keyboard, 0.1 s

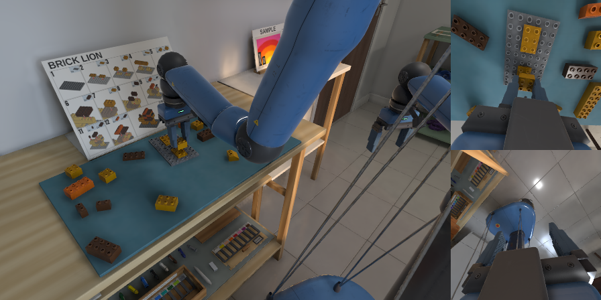R 510 499 737, 0 100 0, 98 0 21, 94. L -128 480 718, 1 100 0, 81 0 59, 30. Camera 539, 1 58 81, 100 -2 0

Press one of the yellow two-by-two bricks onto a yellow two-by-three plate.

L> a1 f1 w1 x10
